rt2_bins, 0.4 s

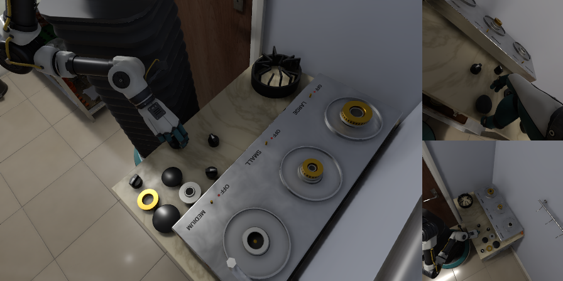R 227 -326 48, 2 -1 -100, 86 -50 2, 68, tips 15 5 124, 24 89 126, 6 89 126, -10 40 66, -22 39 60. Base. Camera 493 -700 683, -20 50 -84, 97 22 -9

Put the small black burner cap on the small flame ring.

0 128 128 102 128 130 130 107 128 133 128 128 122 128 128 122 128 128 128 128 128 128 128 128 128 128
